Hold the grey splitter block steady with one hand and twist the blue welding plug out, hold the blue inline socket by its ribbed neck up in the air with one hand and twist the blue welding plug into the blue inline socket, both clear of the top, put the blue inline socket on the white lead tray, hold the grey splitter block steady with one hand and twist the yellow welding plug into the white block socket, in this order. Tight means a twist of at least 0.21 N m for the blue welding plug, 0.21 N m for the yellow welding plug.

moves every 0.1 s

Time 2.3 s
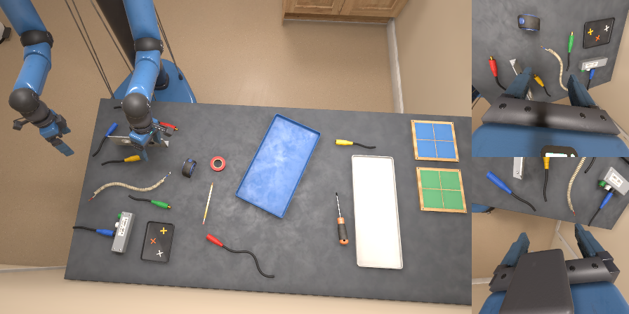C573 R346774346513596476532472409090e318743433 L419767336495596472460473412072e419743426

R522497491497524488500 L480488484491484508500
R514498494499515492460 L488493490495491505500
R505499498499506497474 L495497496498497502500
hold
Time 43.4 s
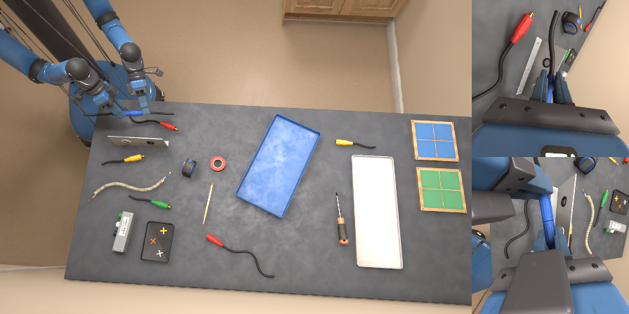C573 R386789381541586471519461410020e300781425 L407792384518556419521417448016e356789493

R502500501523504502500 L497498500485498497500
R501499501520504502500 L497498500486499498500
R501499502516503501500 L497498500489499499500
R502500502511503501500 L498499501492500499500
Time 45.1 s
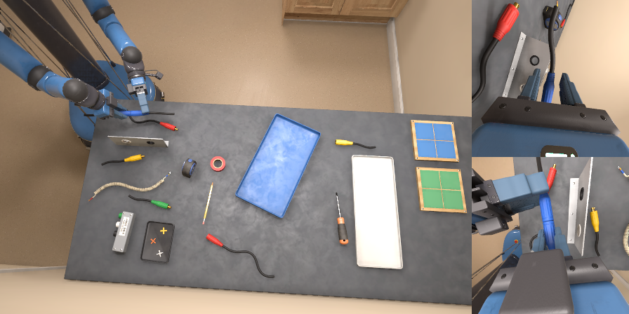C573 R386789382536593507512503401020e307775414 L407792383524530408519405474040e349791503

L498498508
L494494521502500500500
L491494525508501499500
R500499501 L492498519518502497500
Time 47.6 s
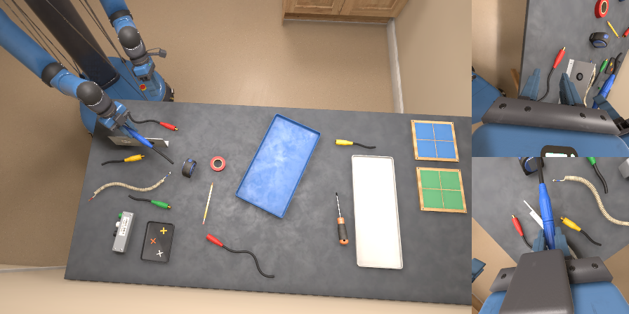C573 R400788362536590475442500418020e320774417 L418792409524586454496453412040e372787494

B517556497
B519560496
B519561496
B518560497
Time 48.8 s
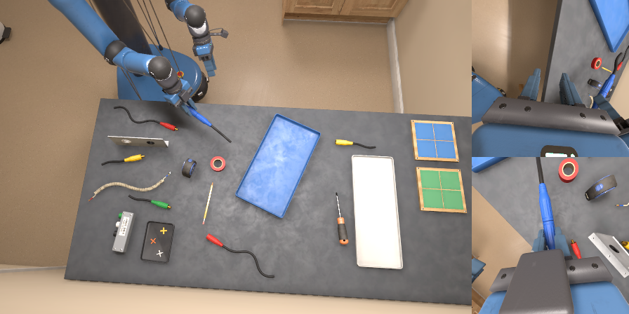C573 R452788383535590474440500420020e376774441 L471792430522586453495453412040e429787517

B502501500
B505503501
B507505500
B509506500
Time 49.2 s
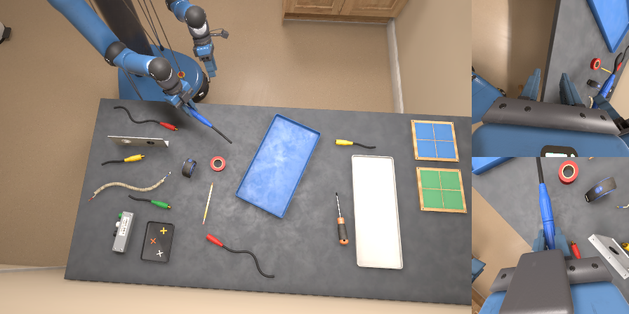C573 R454788382535590474440500420020e377774440 L473792429523585453494453412040e431787516

B511508501
B512509501
B514510500
B516511500
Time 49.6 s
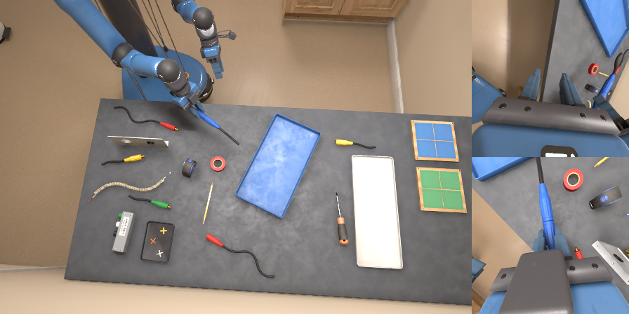C573 R461788381535590474440500420020e384774439 L480792427523585453495453412040e437787514

B518512500
B520514500
B521515501
B523516501
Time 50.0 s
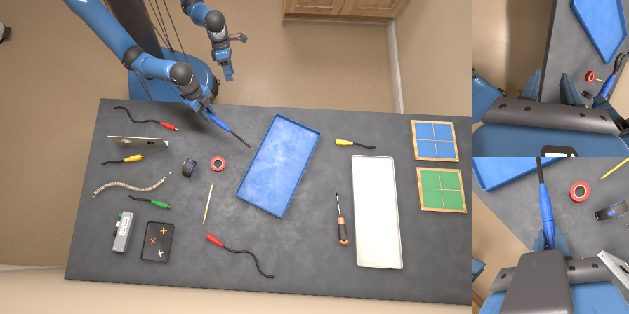C573 R472788378535590474441500420020e395774436 L491792424523586453495453412040e448787511

B525517501
B526519500
B527520500
B529520501
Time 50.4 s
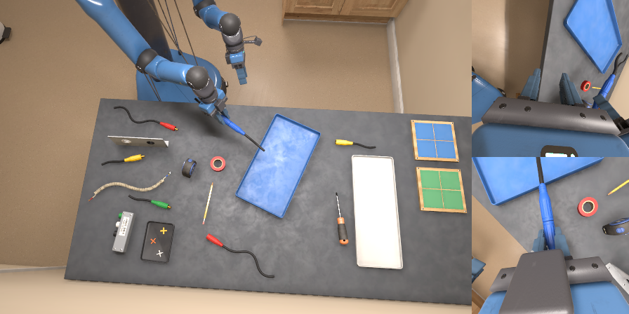C573 R486788374535590474441500419020e408774432 L505792420523586453495453412040e461787508

B530521501
B531522501
B532523501
B534523501
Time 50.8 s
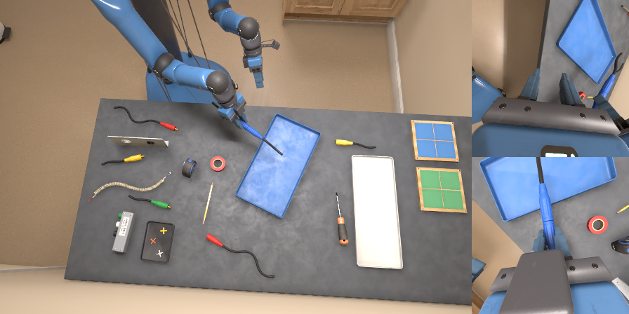C573 R503788370535590474441500419020e425774427 L522792416523586453495453412040e478787503

B535524500
B535525501
B535525501
B536525501
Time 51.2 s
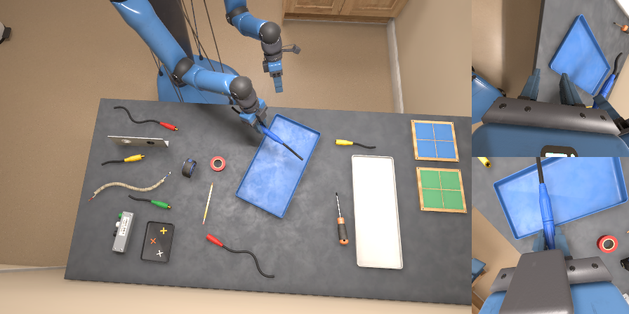C573 R523788364535590474441500419020e444774422 L541792411523586454495453412040e496787498

B536526501
B537526501
B537526501
B538526501
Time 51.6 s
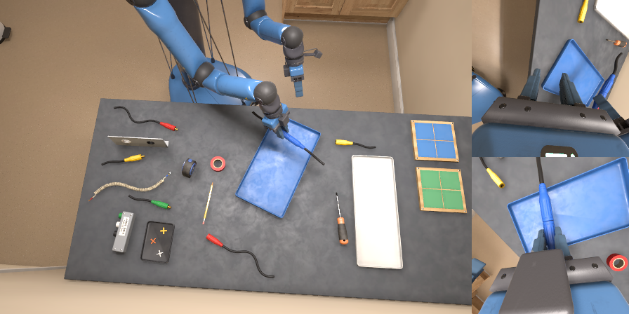C573 R543788359536590474441500419020e463774417 L561792406523586454496453412040e516787493

B538527501
B537527501
B537526500
B537526500
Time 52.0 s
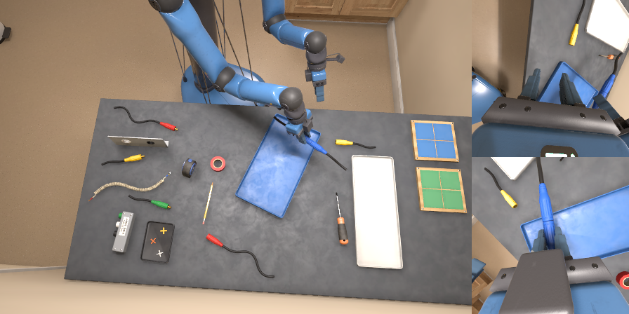C573 R563788354535590474442500419020e484774411 L581792401523585454496453412040e536787488

B536526501
B535525501
B536524501
B535524501
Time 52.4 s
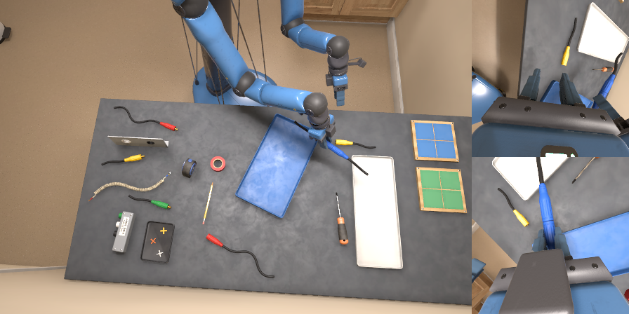C573 R582788349536590474442500419020e503774406 L600792396523586454496453412040e555787483

B534524501
B532523501
B531522501
B531522501
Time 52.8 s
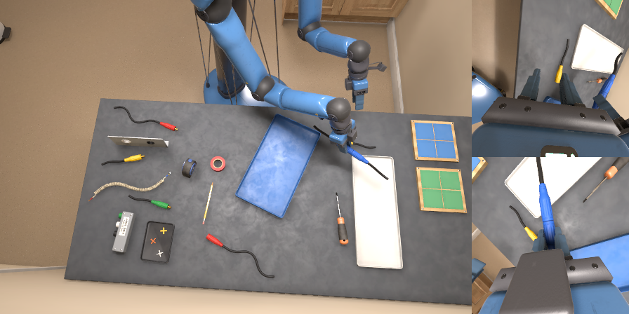C573 R600788345536590475442500419020e521774402 L618792392523586454496453412040e572787478

B530521500
B528520500
B526519501
B525518501
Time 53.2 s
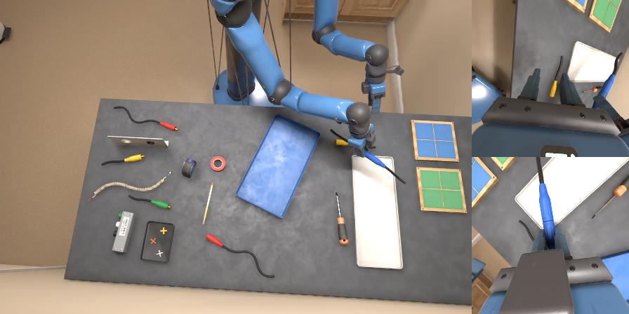C573 R615788341536590475442500418020e536774398 L633792388523586454497453412040e588787475

B524516501
B522515500
B521515500
B519514501
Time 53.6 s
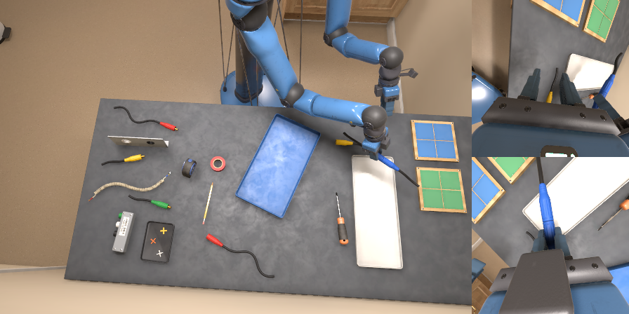C573 R627788338536590475442500418020e548774395 L644792385524586454497453412040e600787472

B517512501
B515510500
B513509500
B511508500
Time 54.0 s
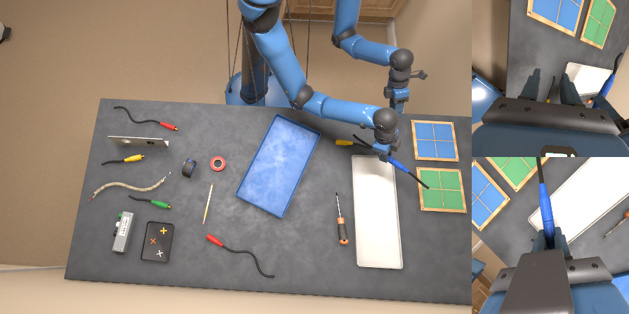C573 R634788337536590475442500418020e556774393 L652792383524586454497453412040e608787469

B509507500
B508505500
B506504500
hold
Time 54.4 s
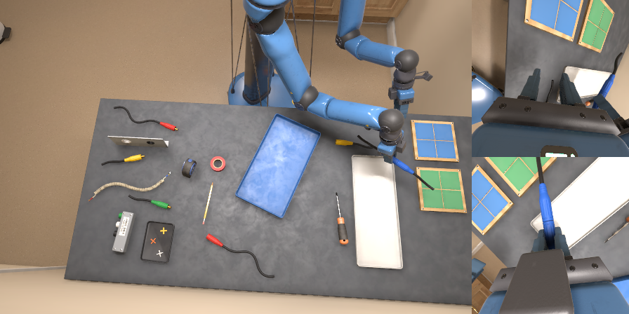C573 R638788336536590475442500418020e560774392 L656792382524586454497453412040e612787468

B501501500
hold
hold
hold
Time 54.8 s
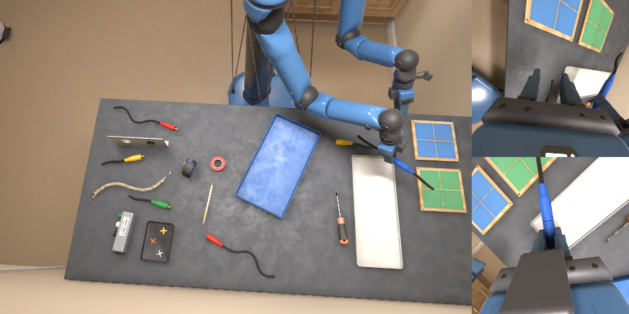C573 R638788336536590475442500418020e561774392 L656792382524585454497453412040e612787468

hold
R499502492501507499500
R498505482501514499500
R497508473501521498500
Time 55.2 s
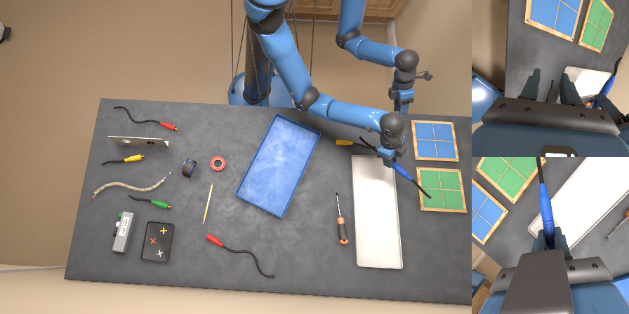C573 R638790330533590471431502428020e561774390 L656792383524586454497453412040e612787468

R496510466502527497500
R496511463501529497500
R496510462499530496500
R496509462498531495500
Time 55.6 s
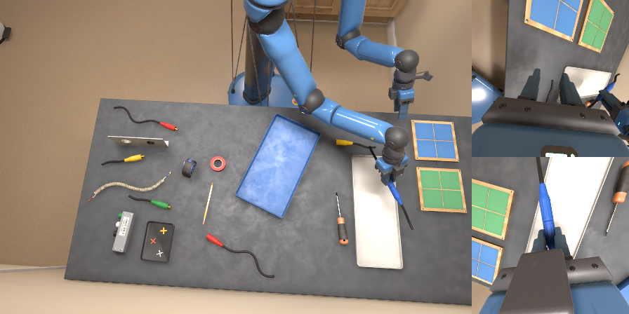C573 R636795314521589460406507466020e564770386 L656792382524586454497453412040e612787468

R496509463497530495500
R497512466495528496500
R498517471495524496500
R499523482496515497500
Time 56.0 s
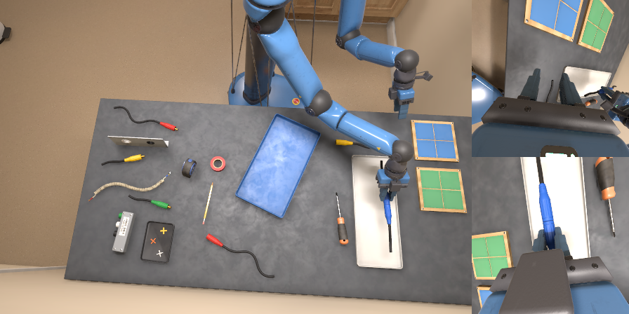C573 R634802299508585449401512504020e568763381 L656792382524586454497453412040e612787468

R499525492498507499500
R499515498
hold
hold
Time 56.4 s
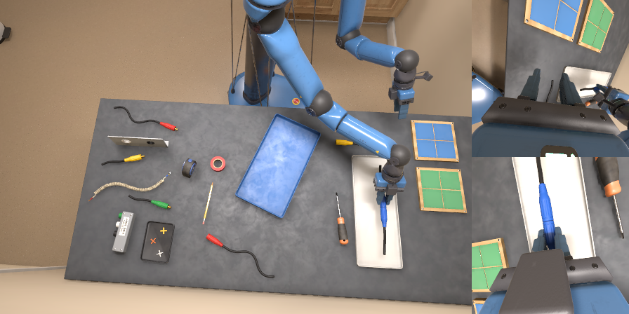C573 R634808298507585448401512507020e569763380 L656792382524586454497453412040e612787468

hold
R499506502
R498513503499499500500
R498517503
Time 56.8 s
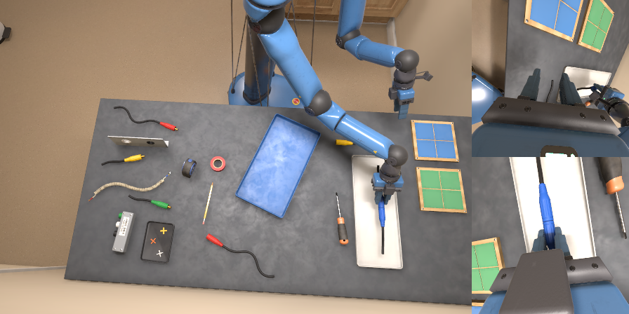C573 R634812299507585447401512506020e568764381 L656792382524586454497453412040e612787468

R498519503
R498517502
R499513501
R500508501
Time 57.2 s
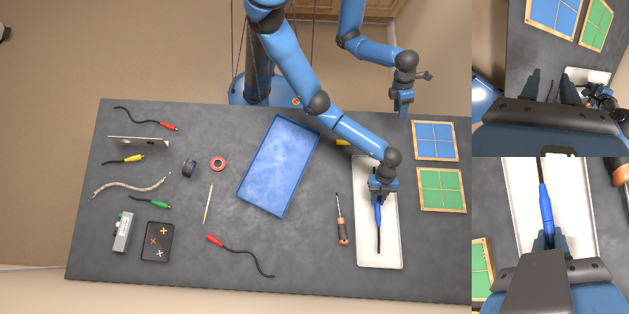C573 R633819300507585447401512506020e567765382 L656792382524586454497453412040e612787468

R500506500500500500514
hold
R500500500
hold
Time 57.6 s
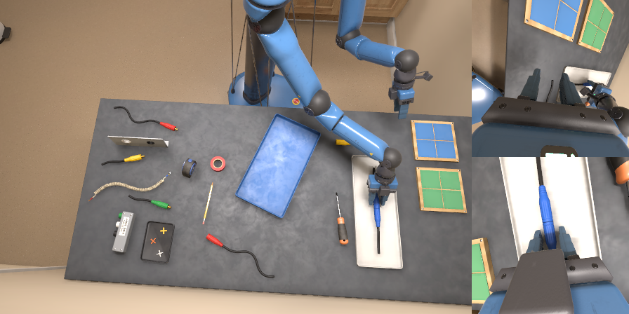C573 R633820300507585447401512506034e568765382 L656792382524586454497453412040e612787468

hold
hold
R499489504 L502498502504503498504
R497476507500500499538 L504496504508507497500
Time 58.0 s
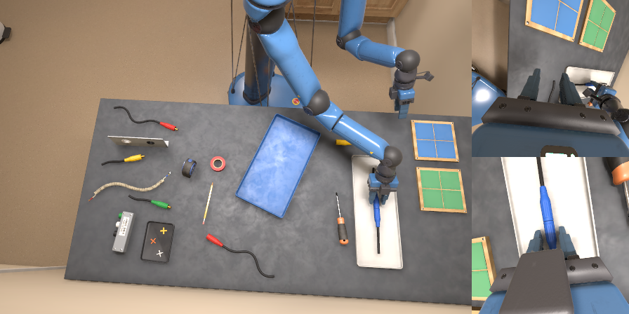C573 R633817301507585447401512506034e567765382 L656792383524587457493457410040e613787467

R495465510502501497500 L504494504509508496500
R492459512504503496500 L504494504509507496500
R486460511508506492500 L502496503506504498500
R479466510512508488500
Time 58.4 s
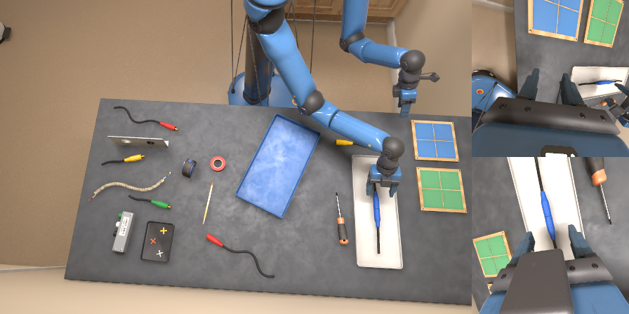C573 R628800306513588454403522514072e563769384 L658790385524590464484467407044e615785463

R477469508514509487500
R478472508514509488500
R482477506511508491500
R487484505508506495500
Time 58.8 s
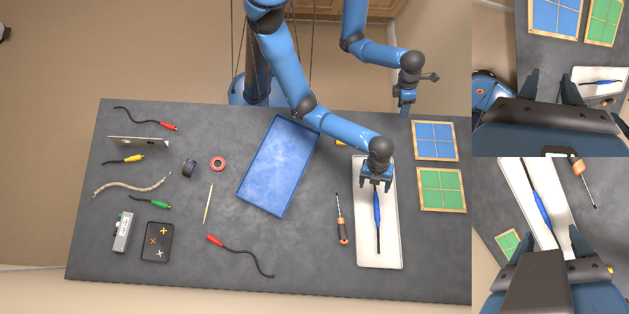C573 R619789309523592468411533530072e558771381 L658790384524590464484467407044e615785463

R494491503505504497500
hold
hold
hold
hold
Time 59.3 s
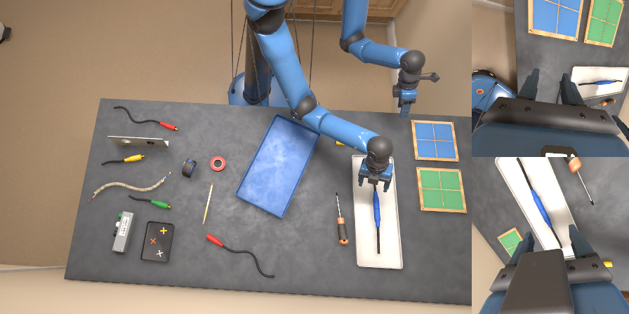C573 R619787309524592470412534533072e557771380 L658790384524590464484467407044e615785463

B498499500
B494497501
B490494502
R498498501 B486492502
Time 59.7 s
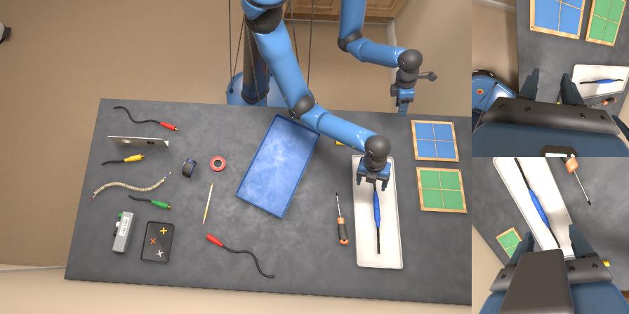C573 R616788311524592470412534533072e555771381 L655790386524590464484467407044e613785464

B481489503
B477487503
B474485504
B471484505
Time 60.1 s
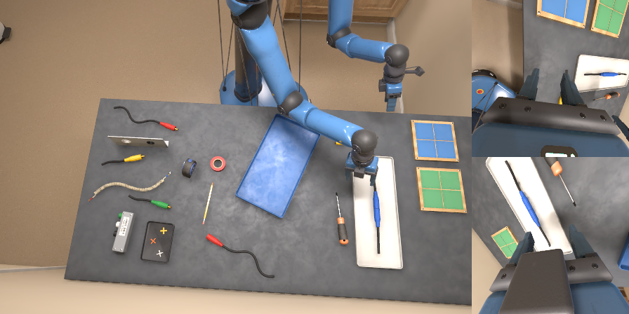C573 R606787316525592470411534532072e545770385 L644790392524590464485467407044e602785468

B467482505
B463479505
B460477506
B457476507
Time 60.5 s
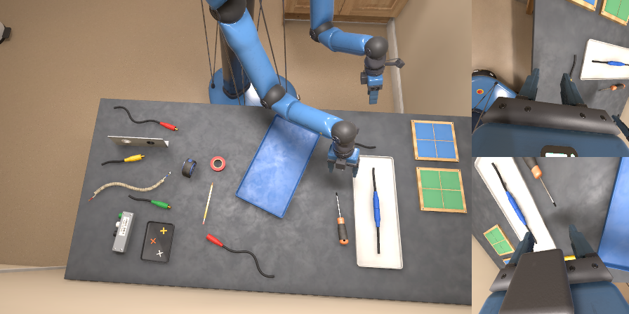C573 R591787324525592471411534530072e529771391 L627790400525590465487467406044e585785476

L499499500 B455475507
B452473507
B450471508
B448470508
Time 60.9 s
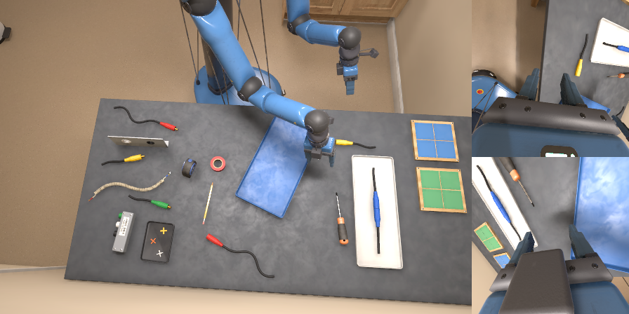C573 R571787334526592471410534528072e508771399 L606790411526590465489467406044e561785485

B447470508
B445469508
B444468508
B443468509
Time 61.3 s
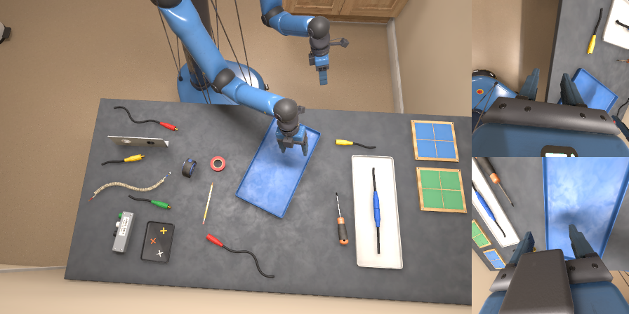C573 R547787344527592472409534526072e483771408 L580790422527590466491467406044e534785495

B443468509
B443467509
B443467509
B443468509
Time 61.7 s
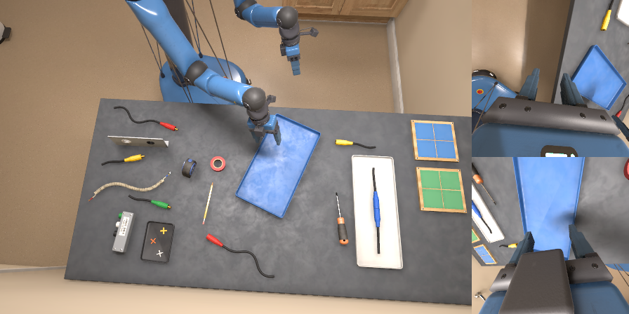C573 R523787354527592473409534523072e457771416 L554790433528590467494467406044e506785504

B444468508
B445468508
B446470508
B448471508
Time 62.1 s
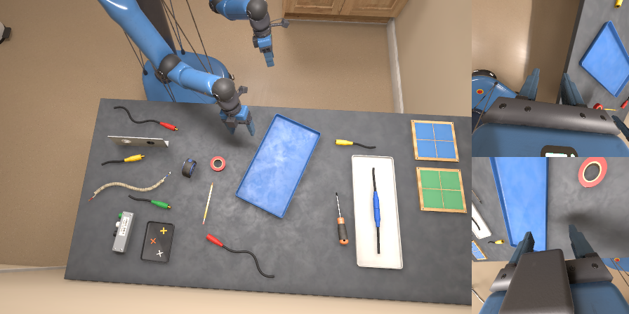C573 R499787363528592473408534521072e432771423 L528790442529590468496467406044e478785513

B450471508
B452472508
B454474507
B457476506
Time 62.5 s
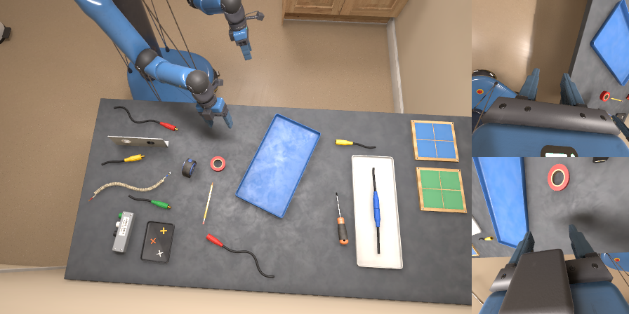C573 R478787370529592474408534519072e409771429 L505790450530590468499467406044e454785520

B460478506
B463479506
B466481505
L501500500500501500500 B470483505
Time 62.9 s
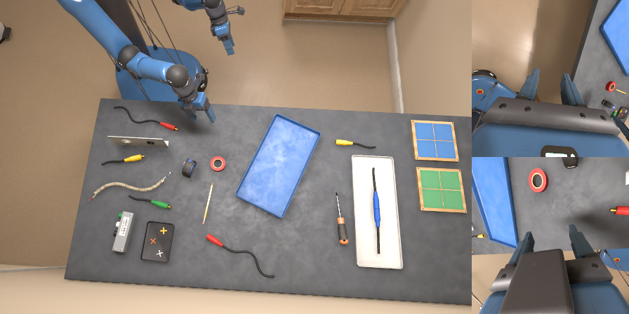C573 R463787375529592474408534517072e392771433 L488790456530590469500467406044e435785525

L500500500 B474485504
L501501500500500500500 B477487503
B481489503
B485492503
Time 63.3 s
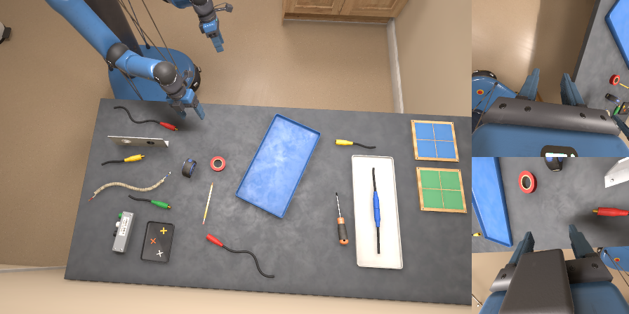C573 R453787378530592475407534516072e381771436 L478790459530590469501467406044e423785528

B490494502
L501500500 B494496500
hold
B498498501
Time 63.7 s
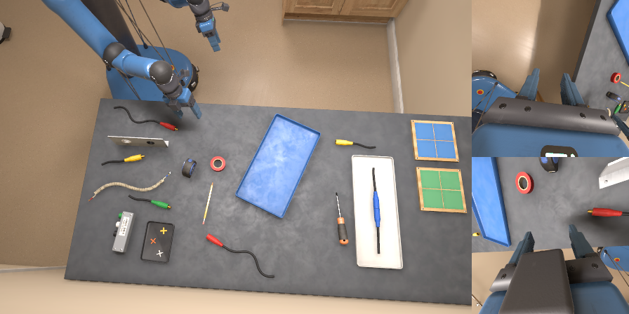C573 R451787379529592475407534516072e378771436 L476790460530590469501467406044e419785529

B497493502
B494488503
B492483504
B490478505
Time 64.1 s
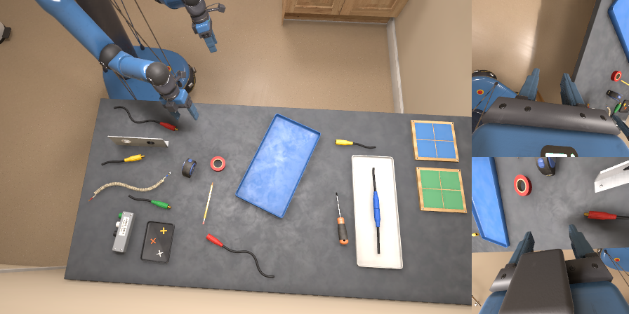C573 R447787377530592475407534515072e374771434 L471790458531590469502467406044e414785527

B488473507
B486469508
B485465508
B483462509
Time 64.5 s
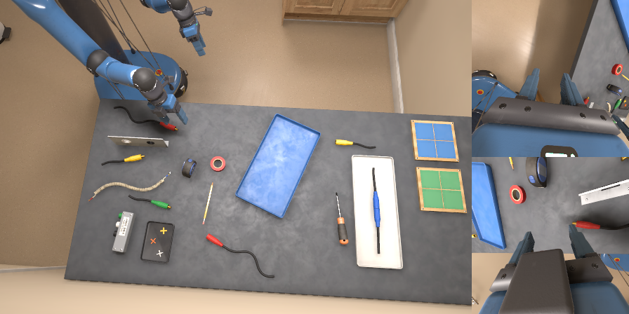C573 R437787372530592476407534513072e362771428 L458790454531590470504467406044e401785521

B482459510
B481456511
B479453512
B478452512
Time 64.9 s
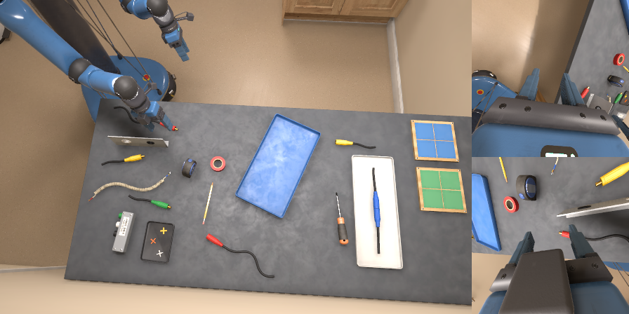C573 R422787365531592477406534509072e347771418 L441790447532590471507467406044e382785513

B478450512
B479450512
B478450512
B478450512
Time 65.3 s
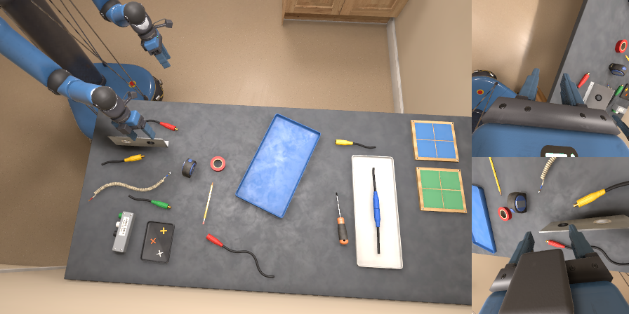C573 R406787356532592478406534506072e329771407 L422790439534590472511467406044e361785503

B478450512
B479452512
B480454511
B481456510
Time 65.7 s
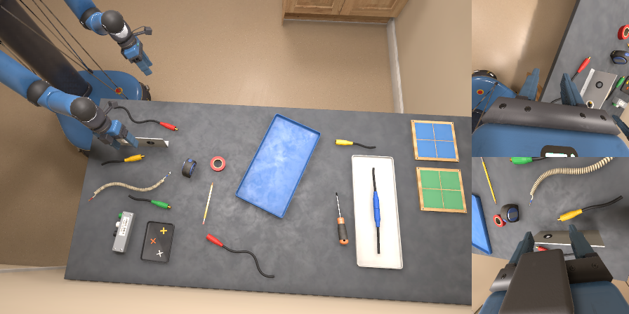C573 R392787347533592479406534502072e313771395 L404790431535590474514467407044e341785492

B482459510
B483462510
B484465508
B486470507
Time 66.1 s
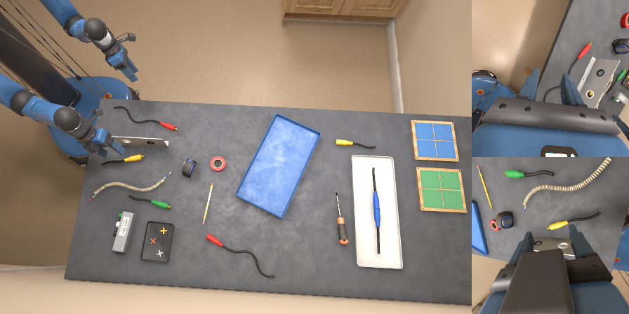C573 R380787340533592480406534500072e300771385 L391790424535590475517467407044e325785483

B489474507
B491478506
B492483504
B494488502
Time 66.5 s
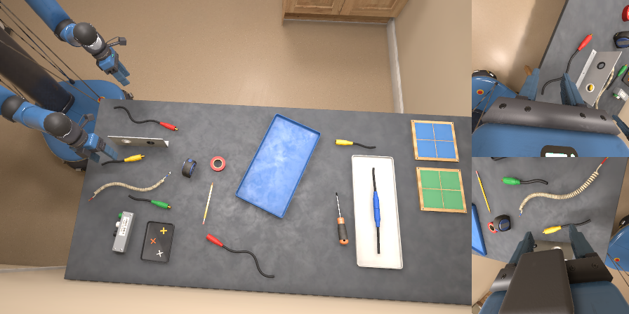C573 R375787336534592481406534498072e292771379 L384790420536590475518467407044e316785478

B497493501
B499497501
B503495502
B507486504
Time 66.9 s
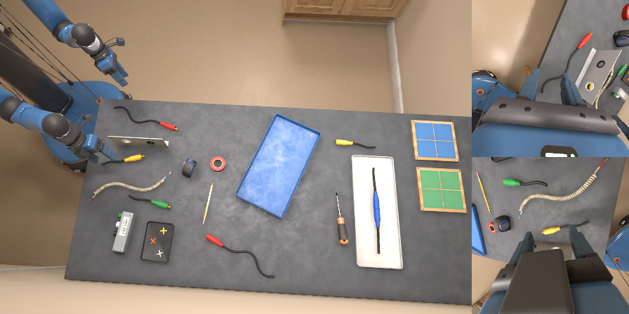C573 R375787335534592481406534498072e291771377 L383790419536590475519467408044e314785476

B511477506
B515469508
B520462510
B523455512
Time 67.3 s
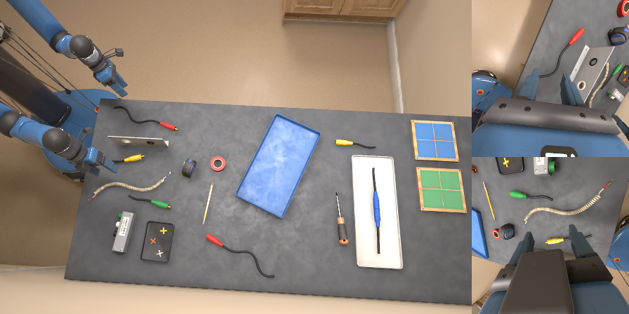C573 R378787321534592482406534495072e293771364 L384790406537590476521467408044e314785463

B525450514
B527447515
B529444516
B530441516
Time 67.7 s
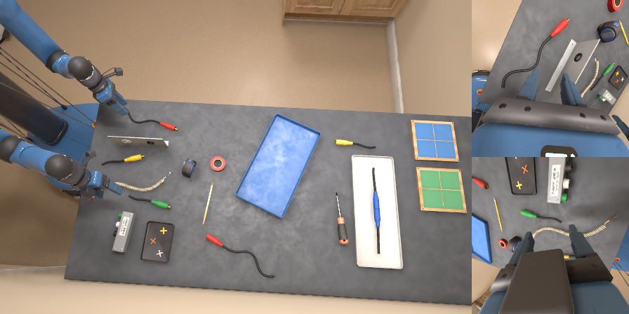C573 R384787300535592483406534491072e297771339 L386790385538590478526467409044e313785439

B529441516
B529442516
B529444515
B527447514
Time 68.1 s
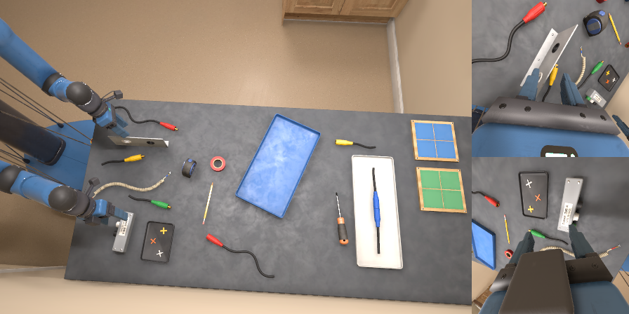C573 R391787278536592485407534486072e303771312 L389790362539590480530467410044e314785413

B524452513
B521457512
B518464510
B514471508
